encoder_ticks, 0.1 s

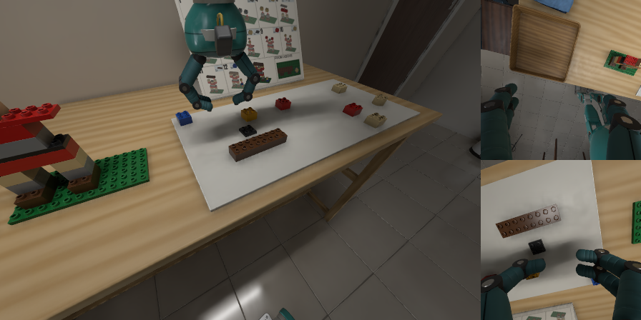R joints 93 69 -89 116 86 -71 2, 422 -210 846, 0 0 -100, 40 92 0, 40, tips 0 -29 129, 12 28 130, -12 28 130. L joints 107 94 -68 96 -71 106 -60, 441 400 1124, 0 0 -100, 0 -100 0, 126, tips 0 75 145, 12 -74 147, -12 -74 147. Torso joints 454. Base. Head -39 46. Camera 169 -51 998, 54 -44 -72, -63 -78 0
3103,2834,1040,3373,3022,1243,2067,40,0,-29,129,12,28,130,-12,28,130,3263,3114,1273,3135,1236,3253,1362,126,0,75,145,12,-74,147,-12,-74,147,454,0,0,2048,1605,2568

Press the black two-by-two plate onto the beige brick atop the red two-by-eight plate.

3067,2886,1028,3385,2999,1275,1919,40,0,-30,129,12,28,130,-12,28,130,3263,3113,1273,3135,1236,3253,1362,126,0,75,145,12,-74,147,-12,-74,147,454,0,0,2048,1607,2568
